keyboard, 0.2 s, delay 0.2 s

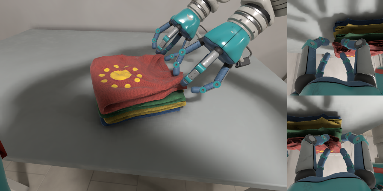R 97 171 243, -63 76 -15, -35 -45 -82, 40, tips 0 -27 124, 27 0 123, 0 27 123, -27 0 123. L 56 172 395, -64 75 -15, 68 47 -56, 40, tips 0 27 123, 27 0 123, 0 -27 123, -26 0 123. Base. Head 36 42. Camera 259, 0 67 74, 100 0 0

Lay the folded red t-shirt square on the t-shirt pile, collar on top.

R> d10 w3 l2 x1 L> d8 w4 l2
